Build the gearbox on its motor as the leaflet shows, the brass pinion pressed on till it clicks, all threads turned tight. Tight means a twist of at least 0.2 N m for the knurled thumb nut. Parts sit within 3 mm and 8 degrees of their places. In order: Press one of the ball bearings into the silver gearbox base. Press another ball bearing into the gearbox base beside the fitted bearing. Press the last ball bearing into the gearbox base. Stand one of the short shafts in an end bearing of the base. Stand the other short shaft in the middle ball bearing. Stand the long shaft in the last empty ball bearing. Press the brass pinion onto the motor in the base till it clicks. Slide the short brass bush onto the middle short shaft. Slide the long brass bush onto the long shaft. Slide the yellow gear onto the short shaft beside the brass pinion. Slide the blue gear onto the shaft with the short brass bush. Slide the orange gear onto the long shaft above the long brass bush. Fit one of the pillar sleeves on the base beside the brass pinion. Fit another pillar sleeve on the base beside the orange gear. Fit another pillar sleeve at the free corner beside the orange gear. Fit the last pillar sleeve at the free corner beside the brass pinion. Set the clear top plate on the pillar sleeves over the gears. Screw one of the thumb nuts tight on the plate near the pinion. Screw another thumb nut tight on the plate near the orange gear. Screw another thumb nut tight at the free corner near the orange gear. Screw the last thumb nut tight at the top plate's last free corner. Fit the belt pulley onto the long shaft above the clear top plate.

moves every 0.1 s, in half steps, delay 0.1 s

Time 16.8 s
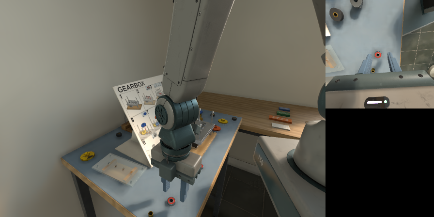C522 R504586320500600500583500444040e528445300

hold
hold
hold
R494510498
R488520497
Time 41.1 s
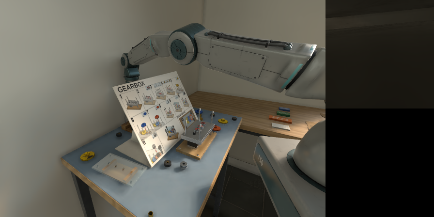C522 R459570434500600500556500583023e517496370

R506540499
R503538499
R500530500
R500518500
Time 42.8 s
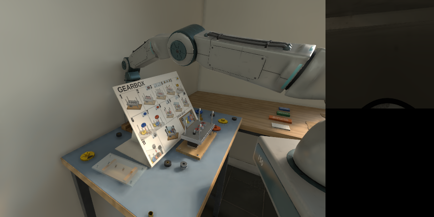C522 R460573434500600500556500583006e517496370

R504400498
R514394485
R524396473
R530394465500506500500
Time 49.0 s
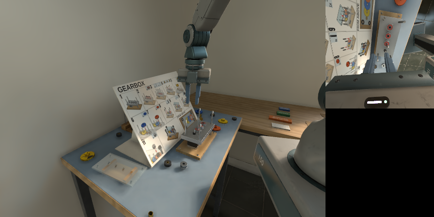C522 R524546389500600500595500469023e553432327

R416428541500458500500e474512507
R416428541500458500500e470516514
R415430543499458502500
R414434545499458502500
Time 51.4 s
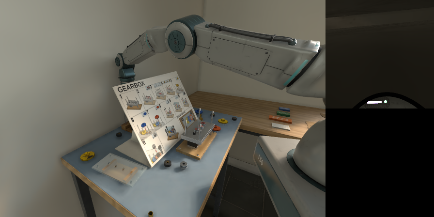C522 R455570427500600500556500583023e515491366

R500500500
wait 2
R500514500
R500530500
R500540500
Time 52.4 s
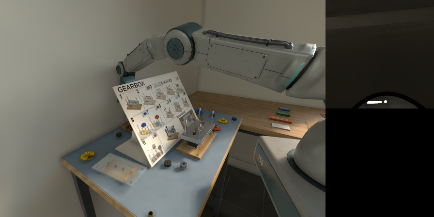C522 R455579427500600500556500583023e514496366

hold
hold
R500500500500500500477
hold
hold
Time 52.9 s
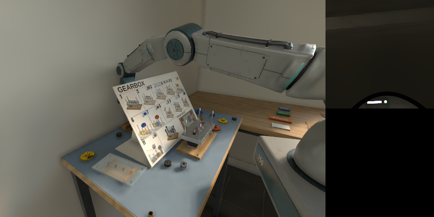C522 R455580427500600500556500583018e514496367

hold
R500490500
R500470500
R500448500
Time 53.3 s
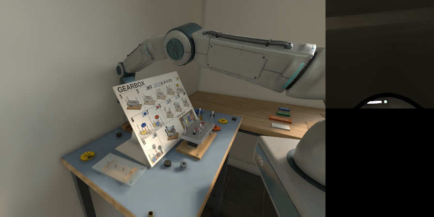C522 R455578427500600500556500583006e514496367

R501432498
R500420500
R500406500
R507396497
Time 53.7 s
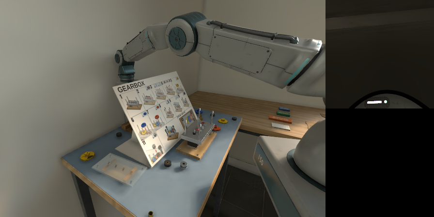C522 R455564427500600500556500583006e516490365

R518390490e516438479
R531390484500510500500e519424470
R540392478498524499500
R546396477498536499500
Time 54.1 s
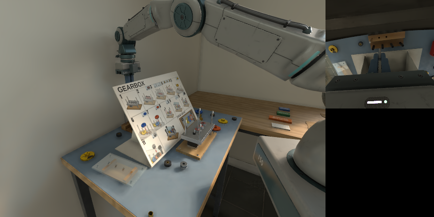C522 R459542425500600501559500580006e519477362

R548398476500540500500
R551400473500540500500
R554400471498540499500
R561408468498540499500
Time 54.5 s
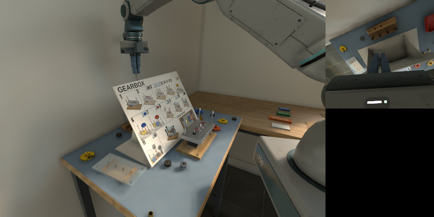C522 R469521420499600500579500561006e526461354

R569418466500540500500
R581442459501540498500
R591474454499540497500
R594512453498540499500
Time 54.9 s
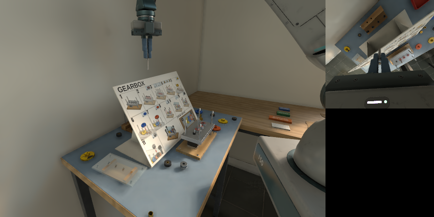C522 R484507412500600501593500536006e536446343

R592542460498540499500
R588562463498540499500
R583574467498540499500
R580578468501540498500
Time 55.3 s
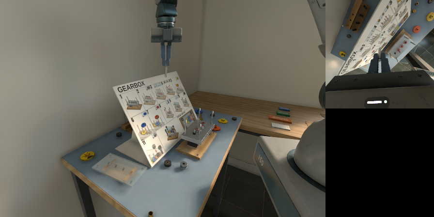C522 R503516404500600500600500508006e548435333

R577580469501540498500
R575580472500540500500
R574584474500540500500e505494492
R571584474500540500500
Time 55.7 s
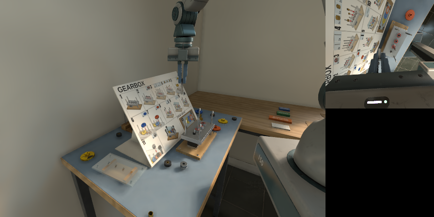C522 R519533398500600500598500480006e553432329

R569586473501538498500
R565588477500538500500
R558588480498538499500
R543578485498530499500
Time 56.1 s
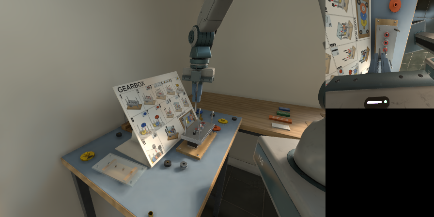C522 R532551393500600500589501454006e552432330

R523558491501516498500
R508536495
R501518498500502500500
R500508500
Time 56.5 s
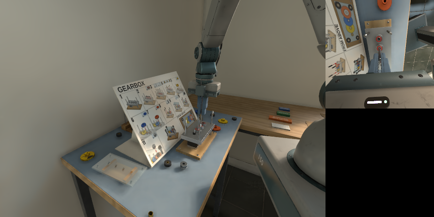C522 R537561391501600500583500445006e547436335

hold
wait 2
R500502500
R500506500
R500508500
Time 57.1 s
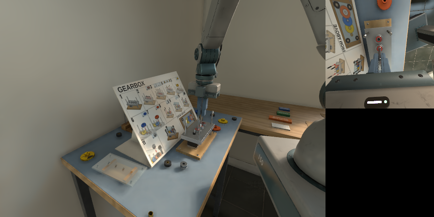C522 R537562391500600500583500444006e547436336

R500508500
R500508500
R500508500
hold
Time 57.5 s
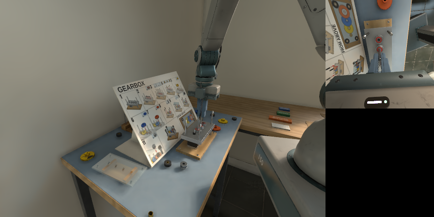C522 R537564392500600500583500444006e546437337

hold
hold
R500508500
R500518500
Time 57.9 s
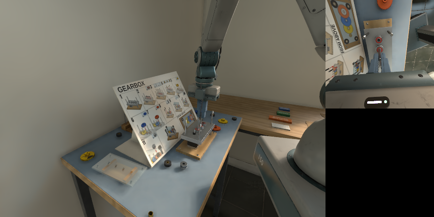C522 R537565392500600500583500444006e546437337

R500520500
R500514500
R500508500
hold
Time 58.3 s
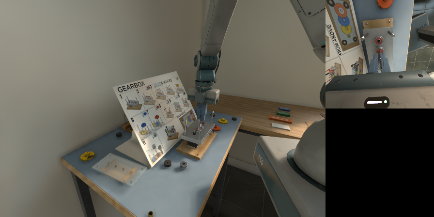C522 R537568391500600500583500444006e544439339

hold
R500502500500500500511
hold
hold
hold
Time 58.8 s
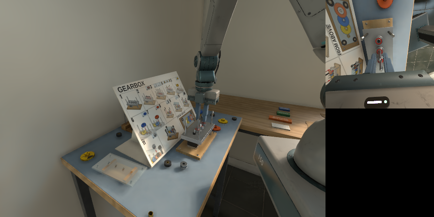C522 R537568391500600500583500444017e544439340

R500488500502498501500
R500466500500492500500
R494440501500484500500
R486418503500472500500
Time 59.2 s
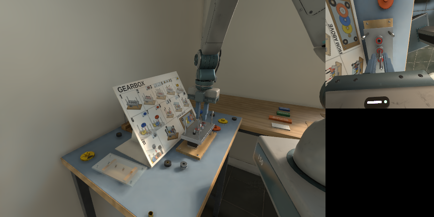C522 R537566392500600500584500446017e546438338

R466410509500464500506
R439416518500460500500
R418424524500460500500
R410430525500460500500
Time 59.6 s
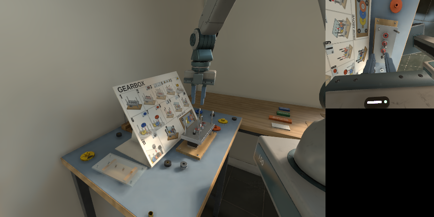C522 R530548393500600500594500467023e552432331

R410432525500460500500
R410434525500460500500
R406434528500460500500
R406436528499460502500
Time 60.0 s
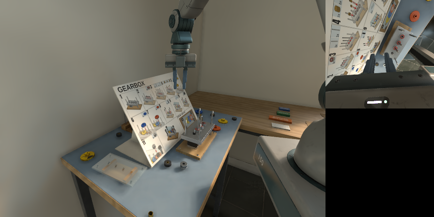C522 R512534398500600500600500494023e549434331

R405440529499460502500
R404444531500460500500
R400454533500458500500
R396470536500458500500
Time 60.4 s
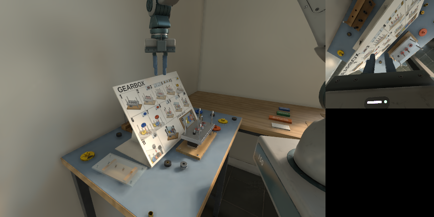C522 R492521404500600500597500523023e542439335

R399500540501460503500
R404534538501460503500
R412564534500460500500
R422582529500460500500
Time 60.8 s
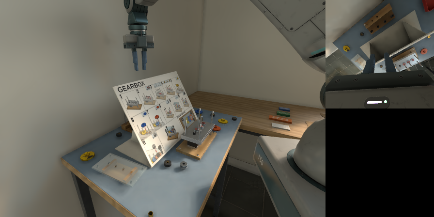C522 R472520412500600500587500550023e530452346

R432592525501460503500
R437594524501460503500
R444596521502464501500
R452598519502468501500
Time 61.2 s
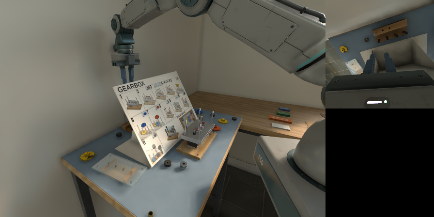C522 R457538417500600500569500572023e520470356

R469592511501476503500
R487580506
R496566502500498500500
R498552499
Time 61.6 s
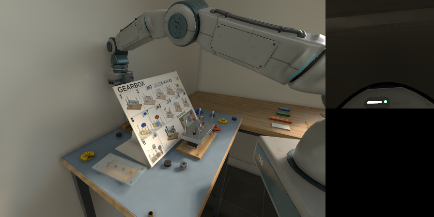C522 R450557419500600500556500583023e515484361

R500536500
R501518498
hold
R500502500
